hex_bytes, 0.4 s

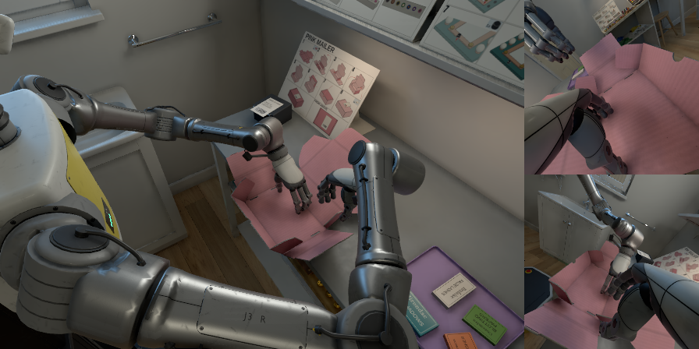R 137 675 538, -15 99 -5, -51 -3 86, 52, tips 13 17 134, 24 87 136, 6 83 135, -11 83 131. L 31 819 694, 1 100 0, -62 1 79, 89, tips 10 2 134, 25 -104 136, 7 -103 134, -11 -105 131. Base. Camera 1637, -5 71 70, 100 7 0

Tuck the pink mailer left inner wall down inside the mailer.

6CA8E78B284B8BC7ED9DB80285D7F48007B67F67FF7B87F38007D08007FE804801800800800227800800800800800800800800800800800800800800800
